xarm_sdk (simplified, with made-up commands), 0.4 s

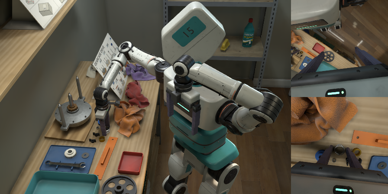R 317 -446 13, 0 0 -100, 76 65 0, 56. L 272 139 447, 0 0 -100, 0 100 0, 128. Base. Camera 951 866 1330, -46 -65 -61, -80 60 -4
right.set_servo_cartesian([317.1, -446.3, 12.9, 179.9, 0.0, 130.8])
right.set_gripper_position(375)
left.set_servo_cartesian([271.6, 138.8, 447.1, -179.9, 0.0, -180.0])
left.set_gripper_position(850)
base.move(0.0, 0.0, 0.0)

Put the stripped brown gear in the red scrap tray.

right.set_servo_cartesian([317.4, -446.6, 32.4, 180.0, 0.0, 130.9])
left.set_servo_cartesian([271.5, 138.8, 447.3, -180.0, 0.0, -180.0])
